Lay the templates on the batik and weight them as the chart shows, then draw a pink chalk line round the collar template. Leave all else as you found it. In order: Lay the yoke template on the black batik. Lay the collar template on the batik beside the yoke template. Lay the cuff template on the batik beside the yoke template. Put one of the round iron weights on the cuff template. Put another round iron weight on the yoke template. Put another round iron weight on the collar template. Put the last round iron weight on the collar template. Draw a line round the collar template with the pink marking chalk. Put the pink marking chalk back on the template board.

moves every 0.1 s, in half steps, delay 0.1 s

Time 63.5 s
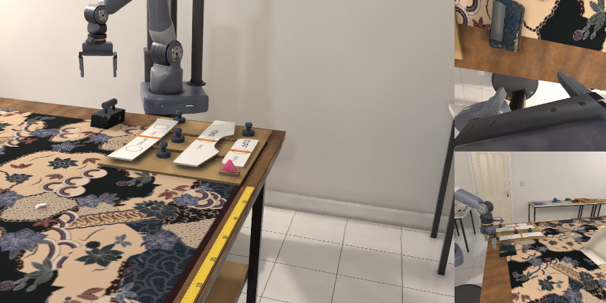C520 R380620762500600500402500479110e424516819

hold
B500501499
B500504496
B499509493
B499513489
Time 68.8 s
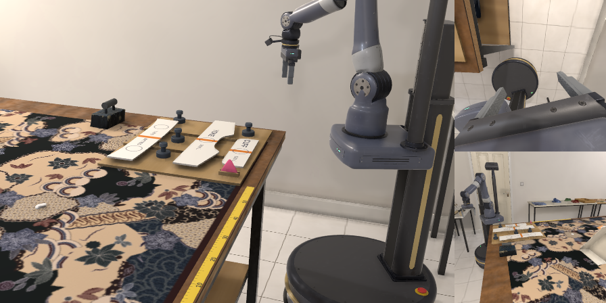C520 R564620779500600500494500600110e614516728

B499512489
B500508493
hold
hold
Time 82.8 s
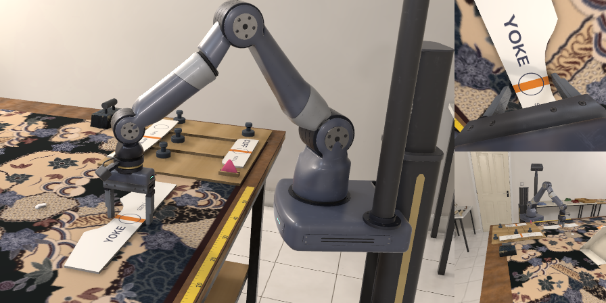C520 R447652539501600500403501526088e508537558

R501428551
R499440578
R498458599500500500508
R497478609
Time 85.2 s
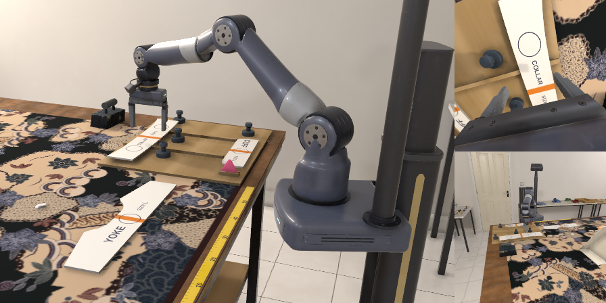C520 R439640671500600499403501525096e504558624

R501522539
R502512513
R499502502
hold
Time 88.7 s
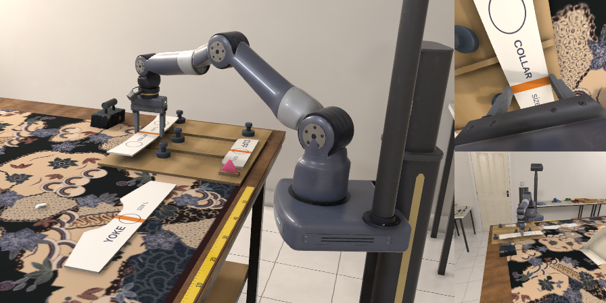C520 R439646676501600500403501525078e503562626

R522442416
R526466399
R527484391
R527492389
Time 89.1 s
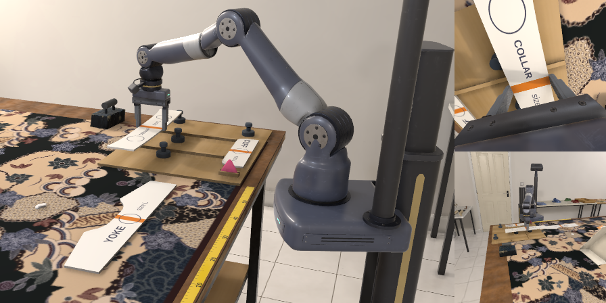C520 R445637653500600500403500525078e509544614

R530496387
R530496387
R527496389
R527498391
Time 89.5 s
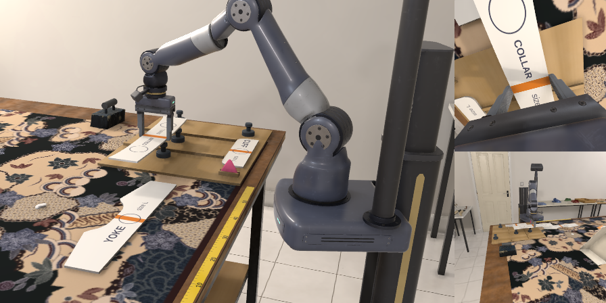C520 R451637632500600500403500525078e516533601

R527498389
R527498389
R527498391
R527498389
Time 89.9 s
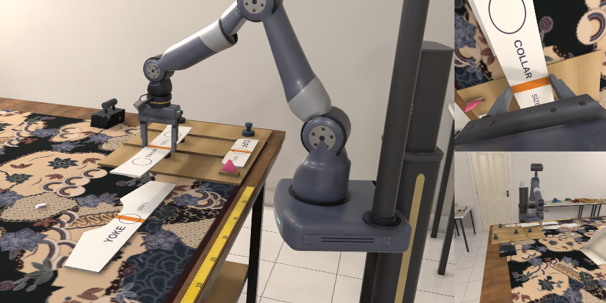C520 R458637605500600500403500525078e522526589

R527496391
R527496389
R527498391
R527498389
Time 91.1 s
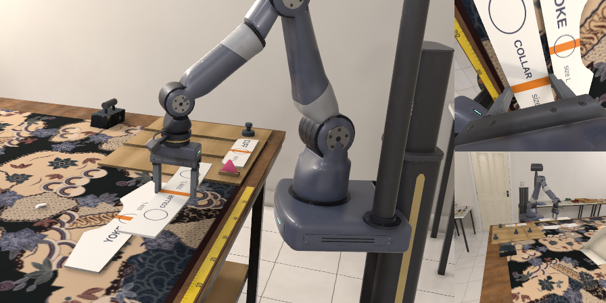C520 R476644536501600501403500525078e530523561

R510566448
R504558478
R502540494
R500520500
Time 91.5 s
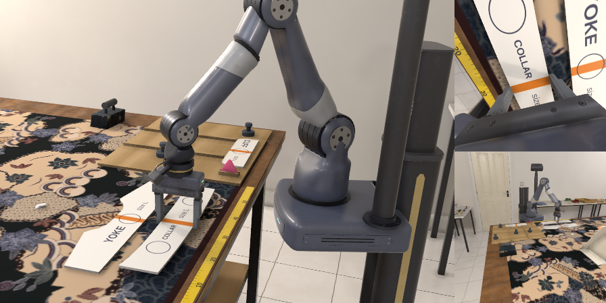C520 R477655531501600500403501525078e522528554

hold
R499500502499502502500
hold
R501498503500500500500
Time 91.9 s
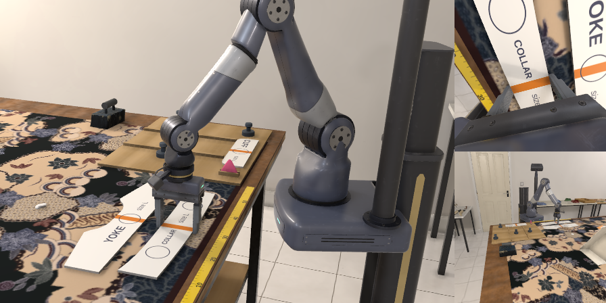C520 R477656531500600500403500525078e522528554

hold
R503498503
R503500503500500500515
hold
R501500503
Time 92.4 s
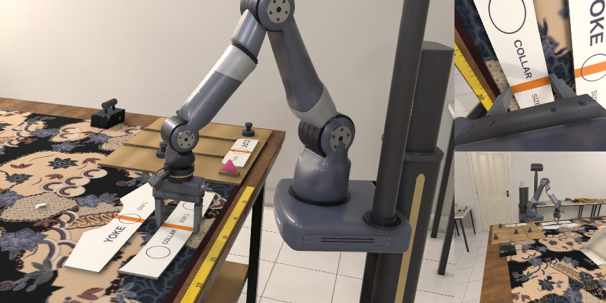C520 R477656531500600500403500525092e522528554

R501500503
hold
R501496503
R501492503
R502480501
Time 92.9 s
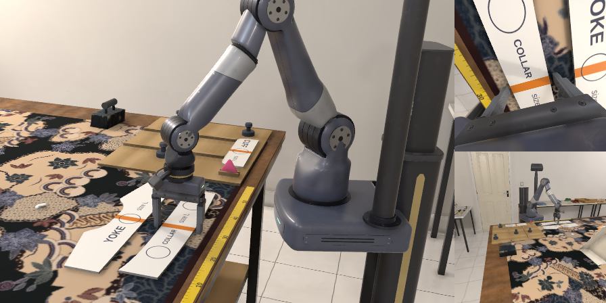C520 R477655531500600500403500525093e522528554

R502464505
R509444522
R515430546
R524440570
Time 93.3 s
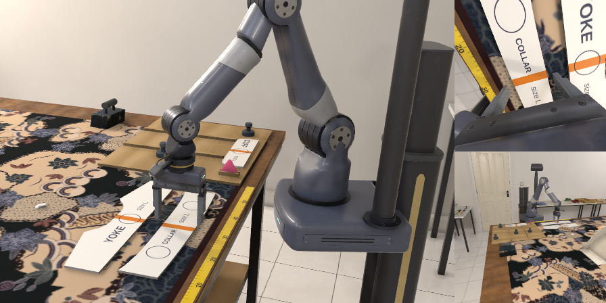C520 R479644536500600500403500525093e531522560

R529458589500498500497
R532478599
R533488603
R534496606
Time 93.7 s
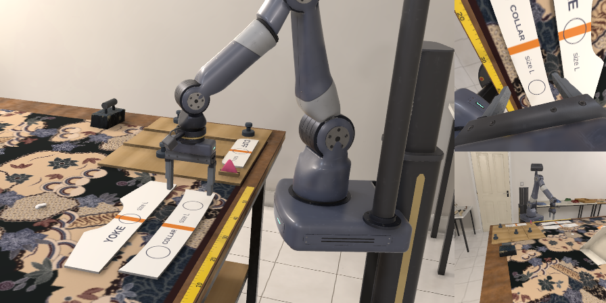C520 R485638556500600500403500524090e541517570

R534500606
R533500603
R533500603
R533500603
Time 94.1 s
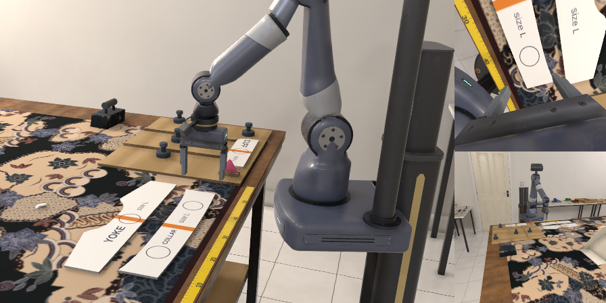C520 R491638578500600499403500524090e548516577

R532500605
R533500603
R534502606
R533502603
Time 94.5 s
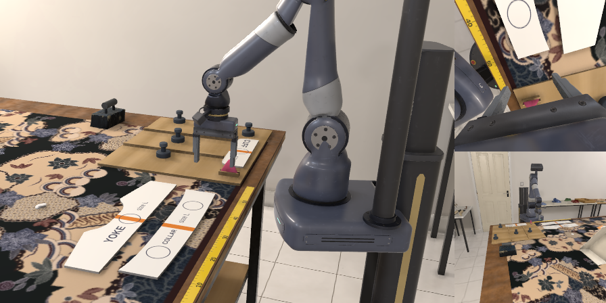C520 R498638601500600499403500524090e551515582

R532500605
R532500605503498499500
R533500603
R530500605
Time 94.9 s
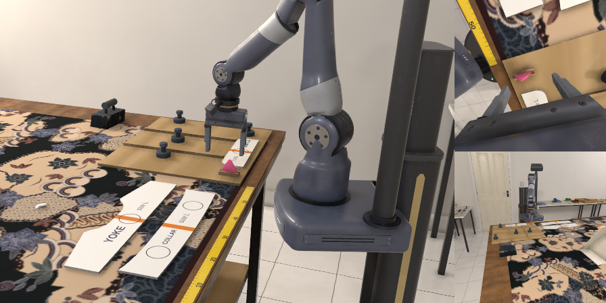C520 R505638623500600499403500524090e550516588

R532502605
R533504603
R531508603
R530518600
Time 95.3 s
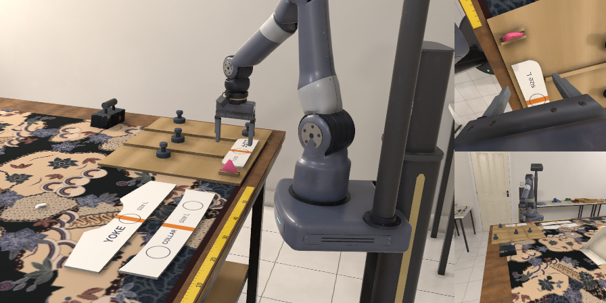C520 R511639645500600499403500524090e548519599

R529526591
R519530560
R507530532
R502520511
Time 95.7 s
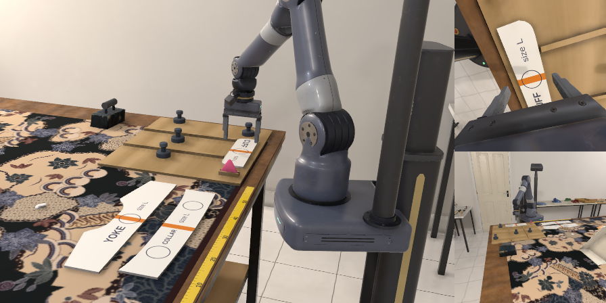C520 R515645659500600499403500524090e545523610

hold
R500500500
hold
hold
hold
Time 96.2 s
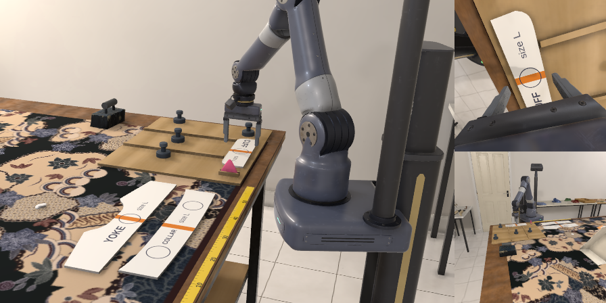C520 R516646659500600500403500524090e545523611

hold
R498500499
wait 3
R501518498
R501534498
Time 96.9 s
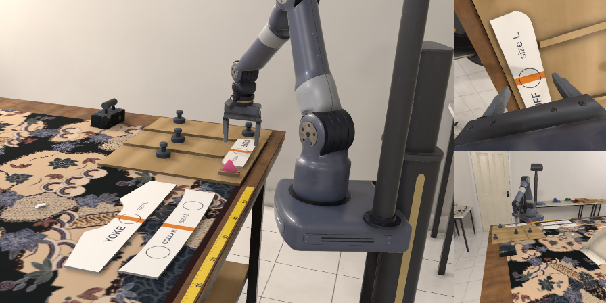C520 R515647659500600500403500524090e544524612

R501538498
R500530500
R500518500
hold
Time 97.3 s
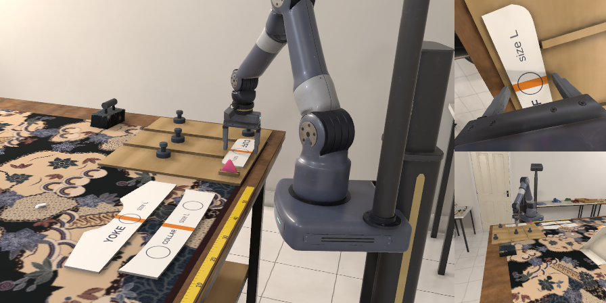C520 R515654659500600500403500524090e542527616

hold
R500500500499500502460
R500500500499500502460
R500498500500500500460
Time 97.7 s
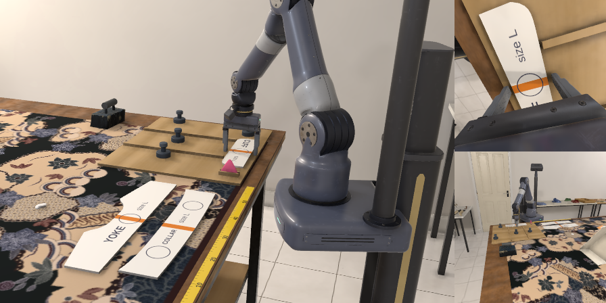C520 R515654659500600499403500524075e542527616

R501498498500498500460
R501500498500500500490
R500498500500500500490
R500498500500500500490
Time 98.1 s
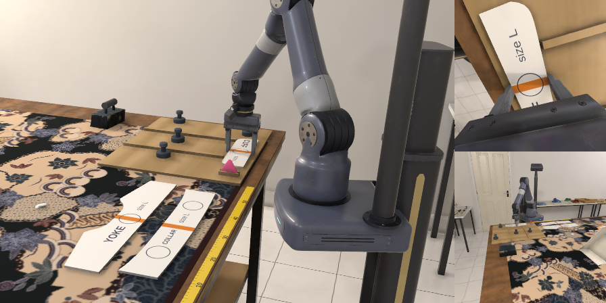C520 R515654659500600499403500523072e542527616

hold
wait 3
R500482500
R499462497
R489440483500510500500
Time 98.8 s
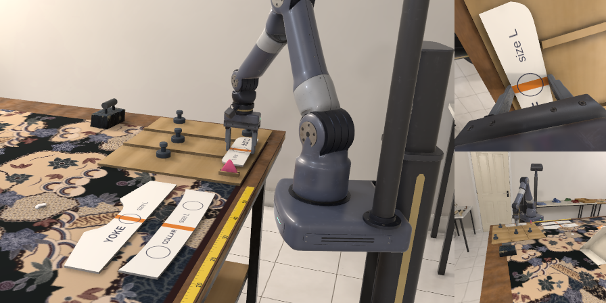C520 R515650659500600499403500523072e543525614

R474428467500522500500
R456438446500536500500
R441460428500548500500
R434480417498554499500
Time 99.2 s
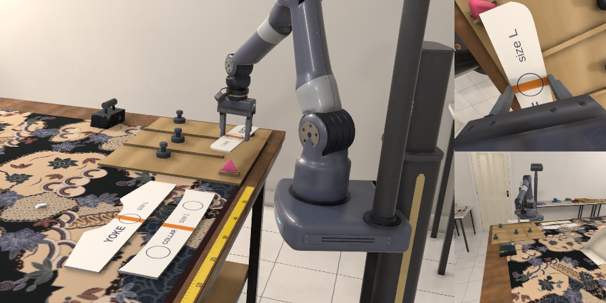C520 R505637646500600500414500551072e545520601

R432492416497556501500
R432498418499556502500
R432500418500554500500
R432500418497554501500
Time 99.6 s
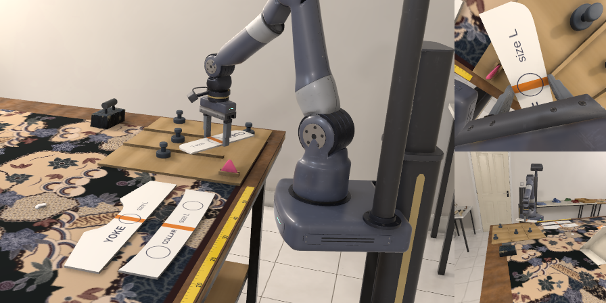C520 R492637630500600500438500578072e542519594

R432500418497556501500
R432500418497558501500
R432500418499556502500
R434500419500554500500
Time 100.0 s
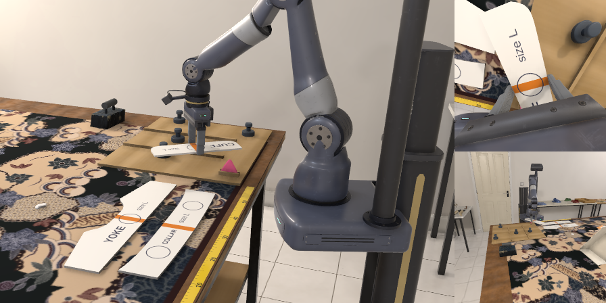C520 R476637610500600501480499598072e536520589

R434500419498554499500
R432500418497556501500
R434500419499556502500
R434500419499556502500
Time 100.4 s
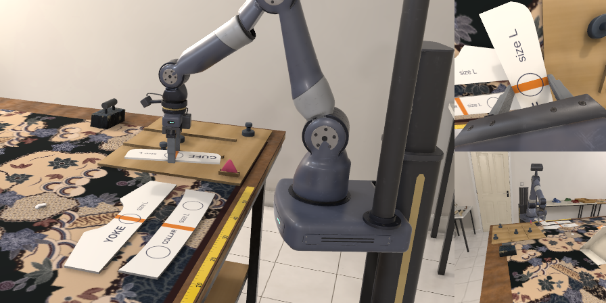C520 R464637594500600500517499599072e527523583

R432500418497556501500
R432500418497556501500
R433498421500554500500
R434498419500556500500
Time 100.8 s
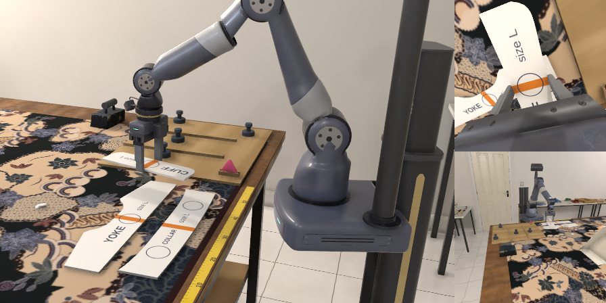C520 R447637574501600501559499581072e518528576

R435498421497556501500
R435498421497556501500
R435498421499554502500
R434500419500554500500
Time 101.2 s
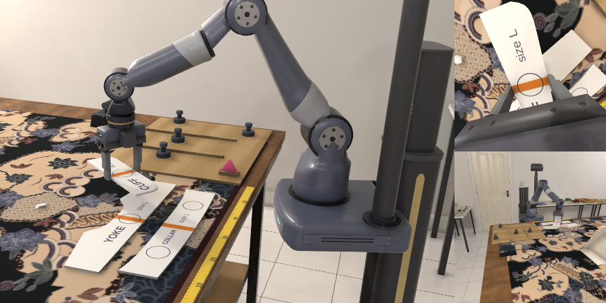C520 R435637558501600500584499554072e508535568

R434500419500556500500
R435500421499556502500
R435502421499556502500
R436510419499556502500
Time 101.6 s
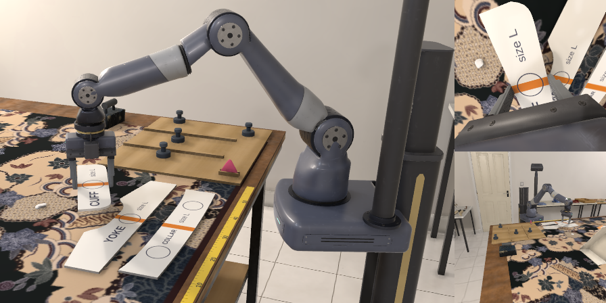C520 R419638538501600500599499510072e497548559

R437522422499552502500
R442542430499548502500
R452562444497540501500
R472562466497524501500
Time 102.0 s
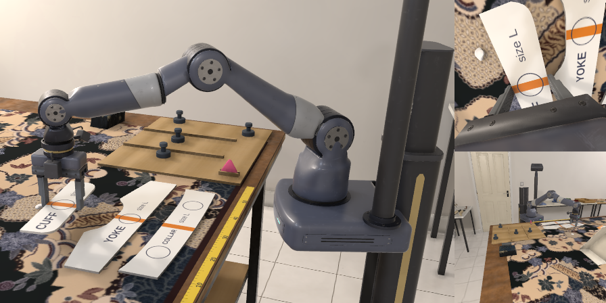C520 R409648525501600500598499480072e487568551

R488552487499510502500
R498532499
R499518502
R501506503500500500500
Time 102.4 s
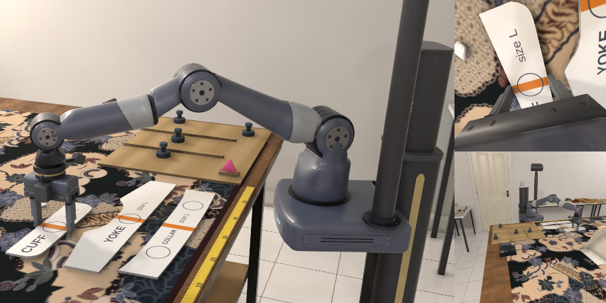C520 R407656523500600500597500475072e484574549

hold
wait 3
R503496503
hold
R503496503
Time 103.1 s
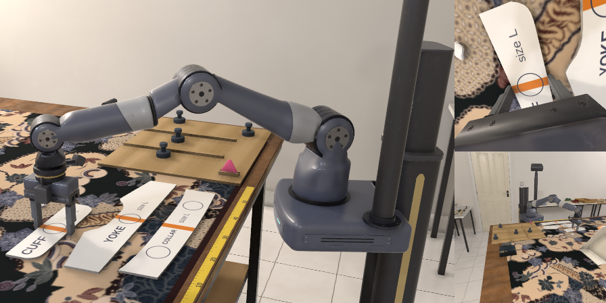C520 R407656523501600500597500475072e484574549

hold
hold
hold
R502500501500502500516
hold
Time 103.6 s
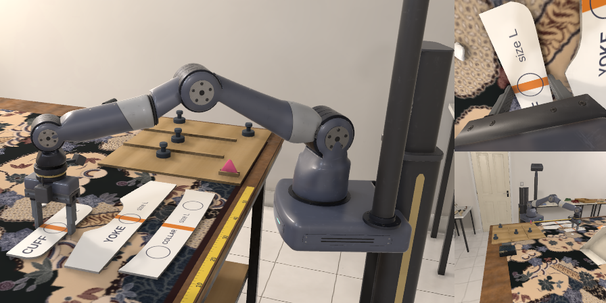C520 R407656523501600500597500475072e484574549

hold
hold
hold
R502496501
R502492501
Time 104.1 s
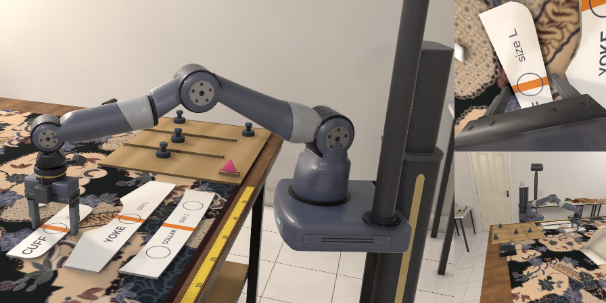C520 R407656523501600500597499474088e484574549

R503476503
R504460508
R509438529502496501500
R517426553503492499460
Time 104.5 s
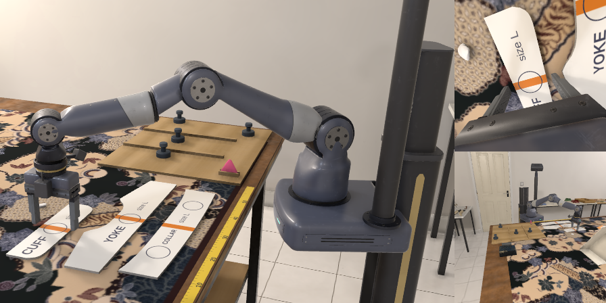C520 R408649526500600501597500476088e486569551

R524436581505490498460
R528460599507486498462
R530478611509484499500
R529488613509486499500
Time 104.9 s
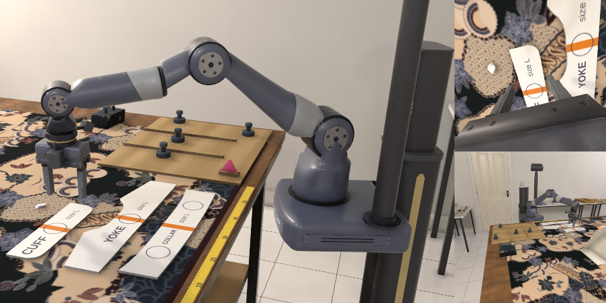C520 R413639545501600505599500485055e492555560

R531494613509486499500
R532496612509484499500
R531496613509484499500
R530496611509484499500
